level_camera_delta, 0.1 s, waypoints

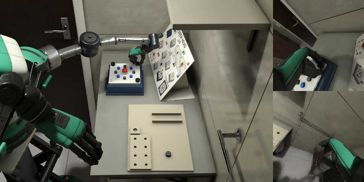R -145 607 435, 0 100 0, 98 0 -19, 96, tips 15 -12 123, 21 106 124, 4 106 125, -13 107 122, -28 104 102. L 15 1057 1349, -1 100 1, 83 2 -55, 24, tips 15 -28 125, 24 -66 126, 6 -67 126, -10 -40 66, -21 -39 59. Base. Camera 1154, 1 69 72, 100 -1 0

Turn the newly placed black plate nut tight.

R499500500500500500500t500500500 L499500501500501499480t500498499i500503499m500507499r500499499l500500499 B500500500
